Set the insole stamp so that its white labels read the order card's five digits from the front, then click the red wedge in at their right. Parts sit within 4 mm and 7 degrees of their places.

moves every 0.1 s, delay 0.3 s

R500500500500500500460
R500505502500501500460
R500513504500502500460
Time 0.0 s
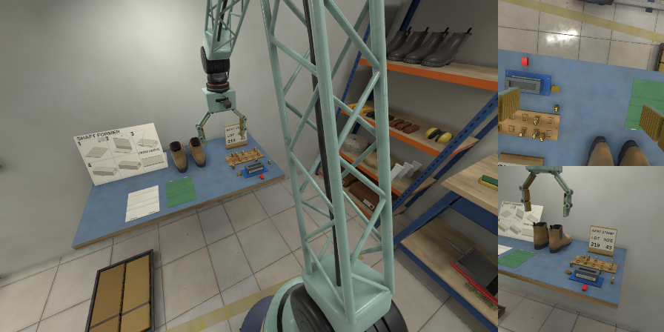C541 R466609428500600500409500459176e506459338

R500525513500507500460
R500535524500513500460
R499542539500521500460
R500546550500527500460
R500547558501531500460
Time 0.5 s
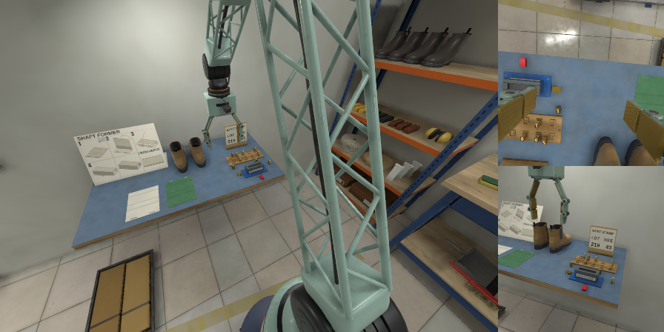C541 R466616432500600500406500465130e505462342

R500548561502532500460
R499548562503533500460
R500548562503533500471
R500548561503533501500
R500547560504532501500
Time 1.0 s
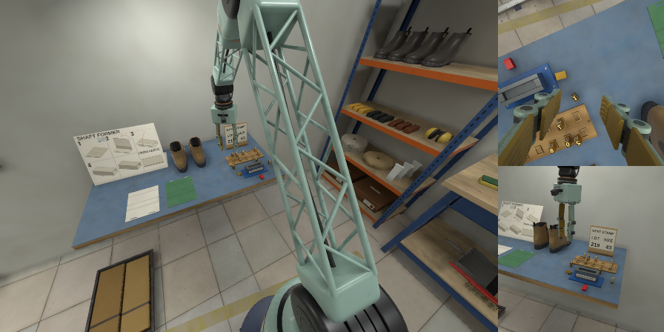C541 R466640459501600497401501517058e499483370

R500542553504528500500
R499535544504523500500
R500524530504516500500
R500513517504509501500
R500504507
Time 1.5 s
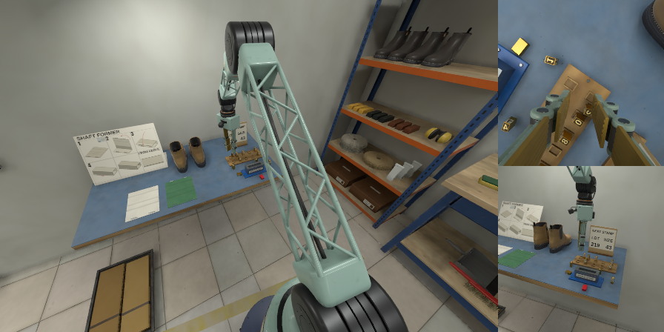C541 R466664489501600496425503566036e496513395

hold
R500499500502500500500
hold
hold
R500502500500501500500
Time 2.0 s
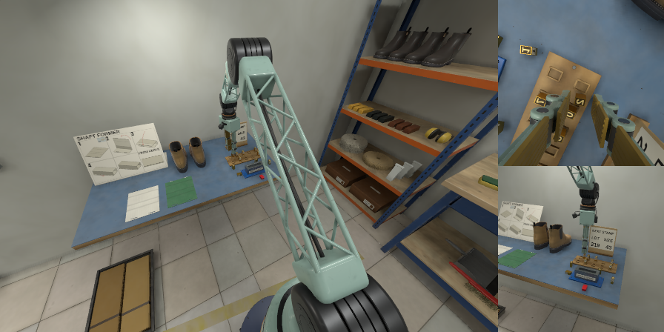C541 R466669496500600499434501575036e496522401

R500504500500503500500
R500510500500505500500
R501516500500505500500
R500517500500504500500
R500512500
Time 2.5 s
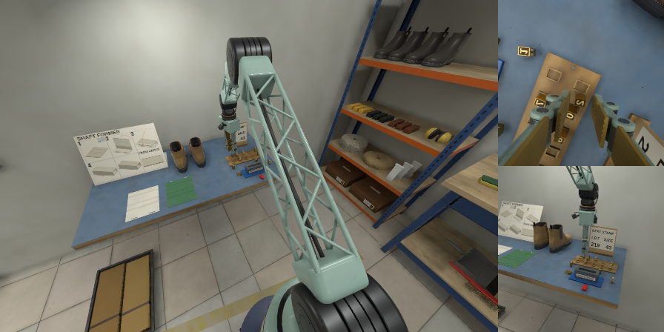C541 R466670495500600500436500577036e496522401

R500505500
hold
hold
hold
R500500500500500500476
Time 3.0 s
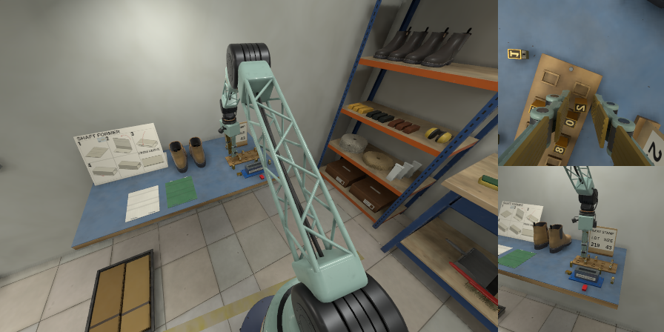C541 R466677495500600500440500580036e495525402

hold
hold
hold
hold
hold
R500499500
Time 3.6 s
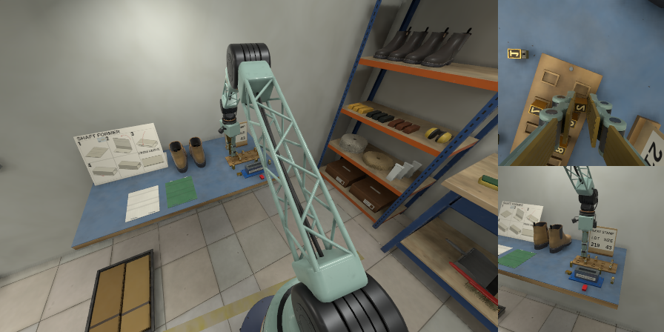C541 R466676495500600500440500580019e495525402

R500496500500500500490
R500489500
R500477500
R501466498
R506462492500501500500
R512467484500502500500
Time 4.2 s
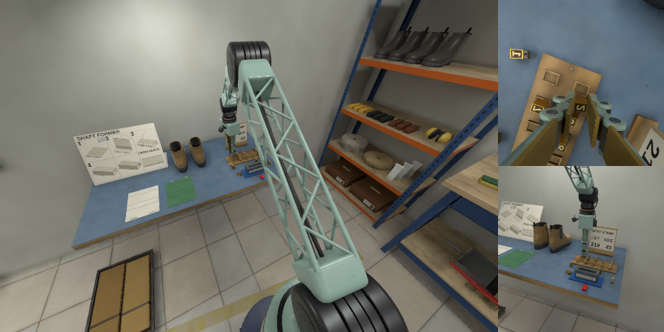C541 R466674495500600500440500580019e496524402

R521478472499504500500
R529489462499506500500
R534497455498508500500
R537498451498508499500
R538500451498508499500
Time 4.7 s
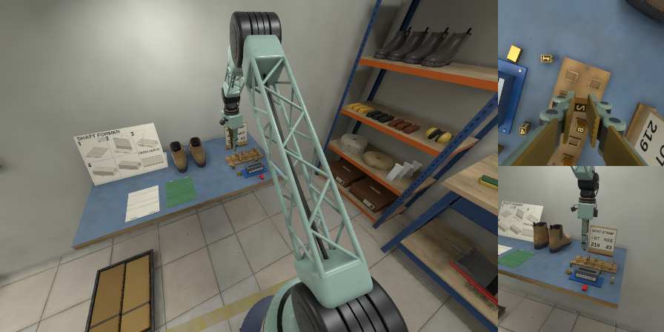C541 R473658487500600502443498582019e500509393

R536500453497507499500
R531500461497506499500
R524500470497505499500
R514500481
R507500491
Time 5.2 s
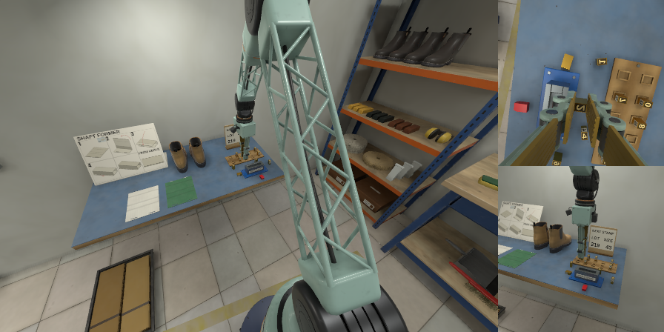C541 R491658462499600502455497589019e510490381

R502500497498501499500
R501501500499501499500
R500500501
hold
R500500500
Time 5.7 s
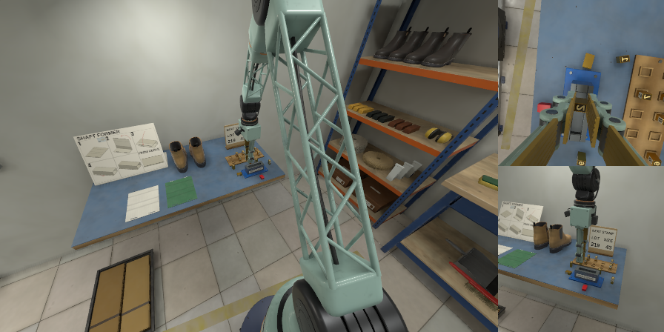C541 R497658455500600500459500591019e514486377

R500503500
R500506501
R500510501500499500500
R500513501
R500513500
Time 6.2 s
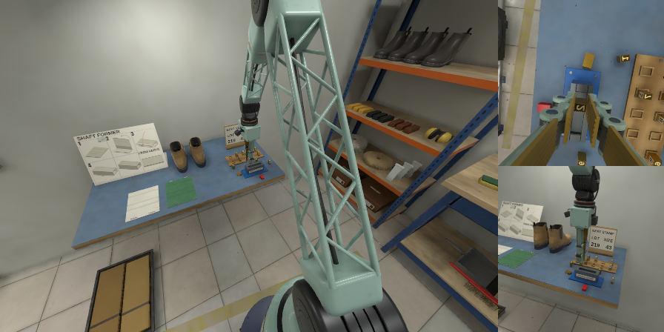C541 R497659455500600500459500591019e514486378

R499511499
R499508499
R499508499
R499507499
R499505500
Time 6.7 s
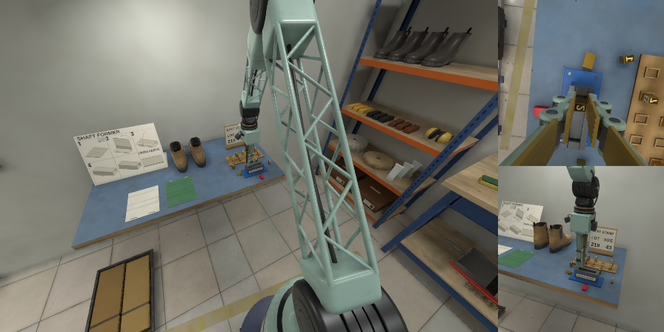C541 R497665455500600500458500591019e513490381

hold
R500501500
hold
hold
R500501500500500500517
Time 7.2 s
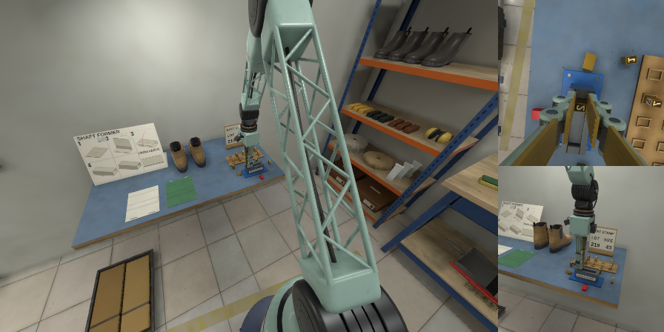C541 R496667455500600500458500591019e513491382

hold
hold
hold
hold
hold
R499500500
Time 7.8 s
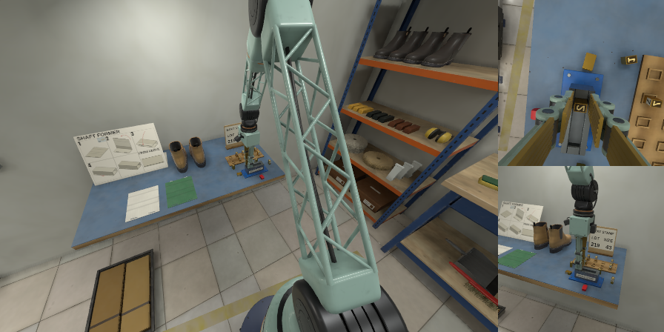C541 R496668455500600500458500591033e513491382

R496500499
R490500496500498500500
R477500492500494500500
R464500491500490500500
R454500499500487500500
R452501511500486500500
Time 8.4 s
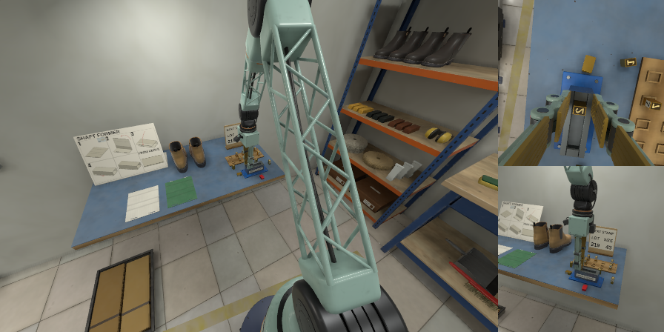C541 R494668454500600500457500590036e511491382

R459504522500487500500
R469507527500489501500
R482509522500493501500
R492509512
R498505504
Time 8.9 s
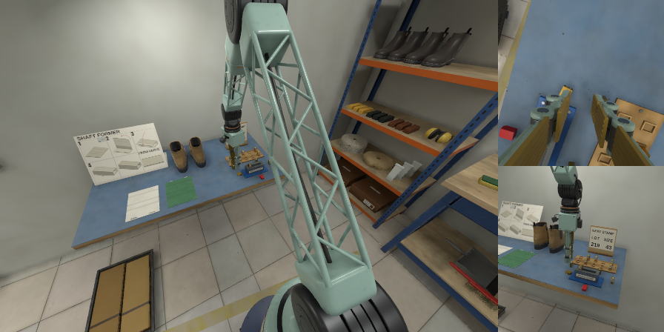C541 R473668457501600500439501579036e498496382

hold
hold
hold
R501503501
R501507501
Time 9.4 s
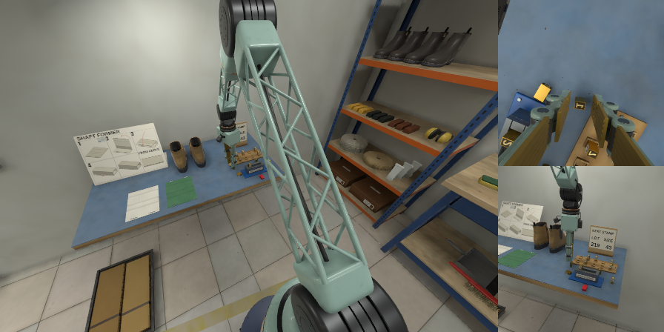C541 R468671463501600499434501575036e495501386

R500514501
R500518500500499500500
R500515500
R501510500
hold
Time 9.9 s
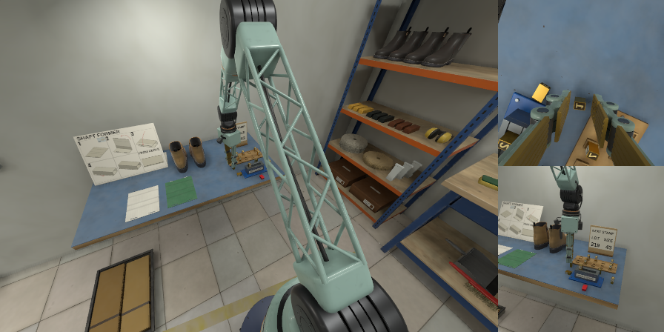C541 R468674463500600500434500575036e495503387

R500501500
hold
hold
R500501500500500500476
hold
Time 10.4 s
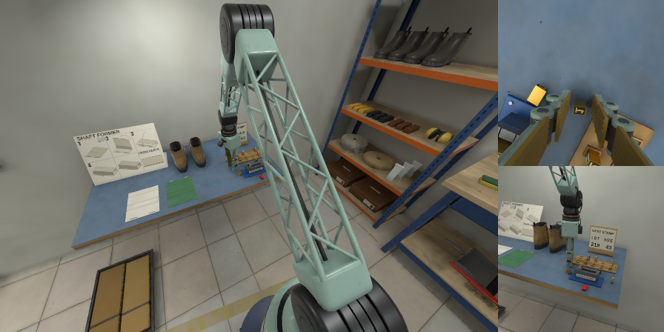C541 R468679463500600500433500574036e494506389

R500500500
hold
hold
hold
R500499500
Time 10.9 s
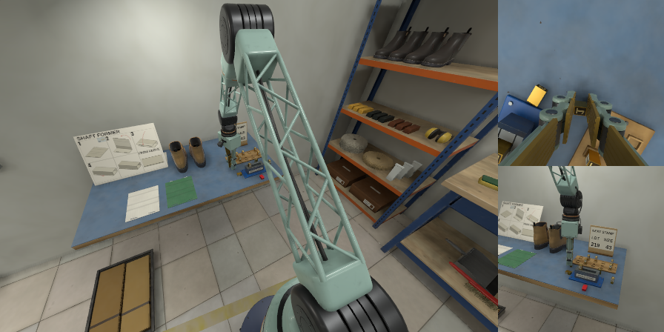C541 R468679463500600500433500574019e494506389

R500496500500500500490
R500491500
R502479500500497500500
R504467499500492500500
R507459499500484500500
R511460498499475500500
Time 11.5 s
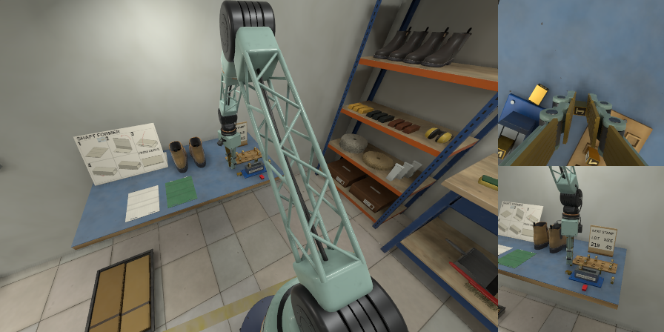C541 R468676463500600500433500574019e495505388

R514473499499467500500
R516485498499463500500
R517495499499462499500
R517498498499462499500
R517500498500461499500
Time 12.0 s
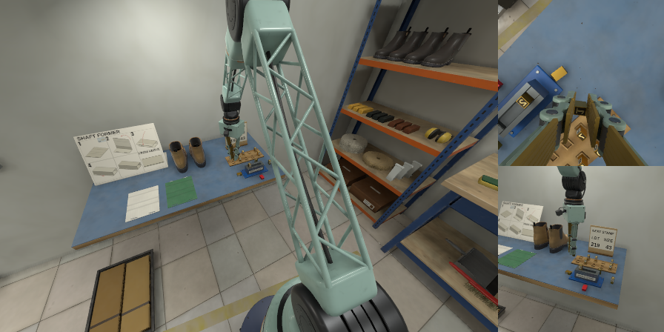C541 R473659462499600501408499540019e500493381

R517500497500461500500
R517499498500462500500
R517500499500462499500
R517500498500462499500
R516500497500462499500
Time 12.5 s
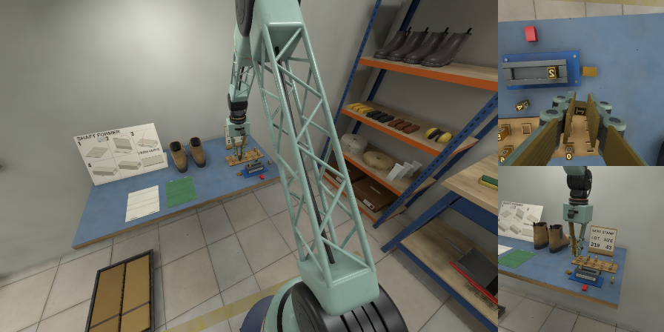C541 R483658461499600500405499470019e505491380

R517499497500462499500
R517499498500462499500
R517500498500462500500
R517501498499461500500
R517500498499461500500
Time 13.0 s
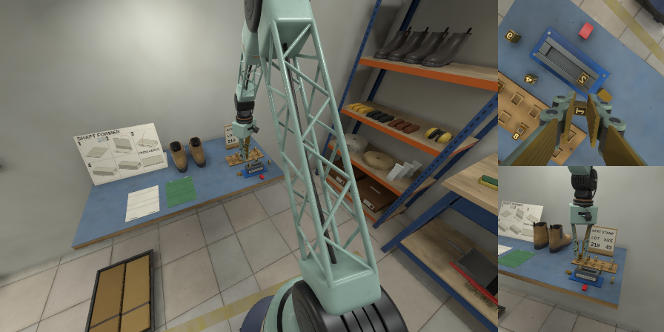C541 R491658460500600500447500415019e510489379

R517500498500461499500
R515499498500465499500
R512499499500471500500
R509499499500479500500
R506500499500488500500
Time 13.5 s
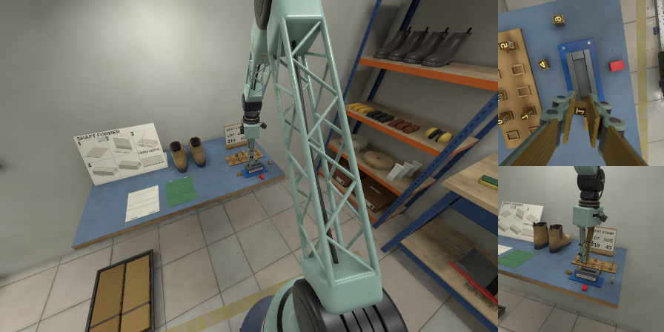C541 R500658459500600500515500401019e516488379

hold
R500500500500499499500
hold
hold
hold
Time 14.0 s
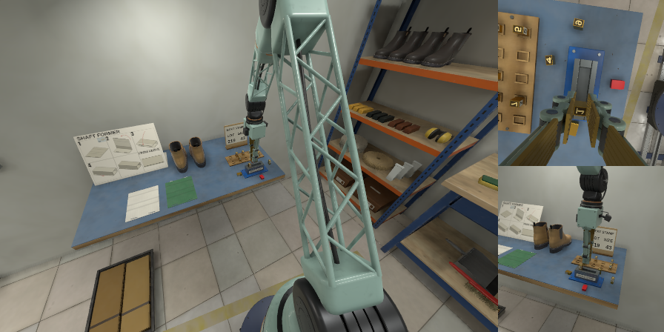C541 R504658458500600500541500409019e518487379

R500503499500499501500
R500506499
R500510500
R499512500
R499513500
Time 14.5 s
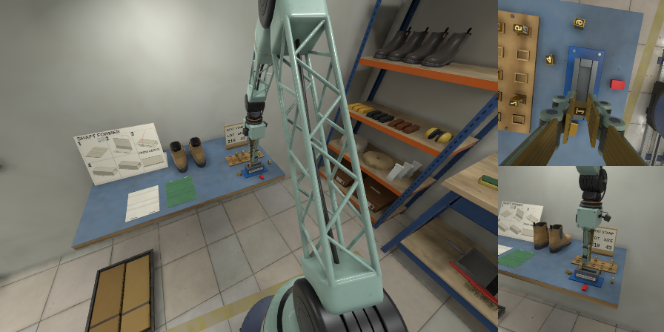C541 R504659458500600500542500409019e518487379

R499512500
R499509499
R499508499
R499506500
R499505500
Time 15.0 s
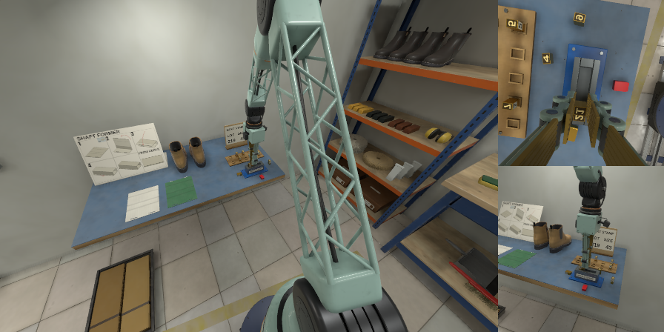C541 R503665458500600500542500409019e517490382

R499503500
hold
hold
R500500501500500500517
hold
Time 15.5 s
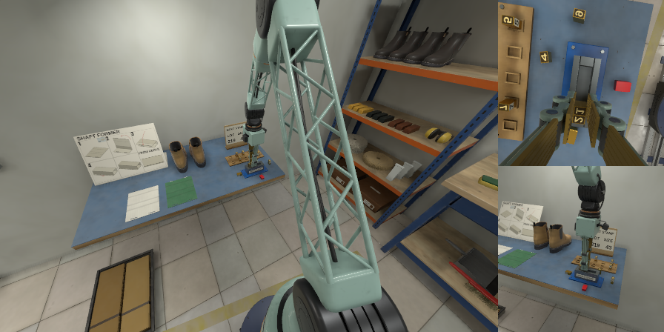C541 R503667458500600500542500409019e517492384

hold
hold
hold
hold
hold
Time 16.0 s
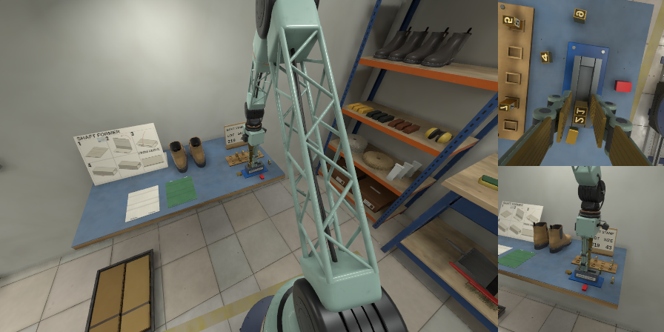C541 R503667458500600500542500409036e517492384

R502500501
R505500503
R513500508500501500500
R523500515500502500500
R534500522500503500500
R542501527500504500500
